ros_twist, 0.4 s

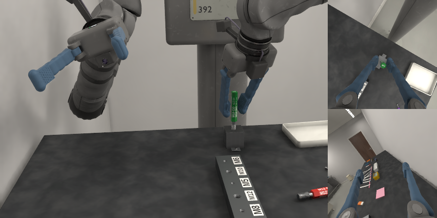R 637 -241 271, 100 0 -7, -3 -94 -34, 124. L 345 9 92, -36 -18 -91, -45 89 0, 25. Camera 1231 -57 421, -93 -9 -35, -8 100 -4

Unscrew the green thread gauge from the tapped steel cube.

right_twist: {linear: {x: 0.000, y: 0.000, z: 0.000}, angular: {x: 0.00, y: 0.00, z: 0.00}}
right_gripper: {position: 0.124}
left_twist: {linear: {x: 0.000, y: 0.000, z: 0.000}, angular: {x: -0.01, y: 0.00, z: -0.02}}
left_gripper: {position: 0.000}
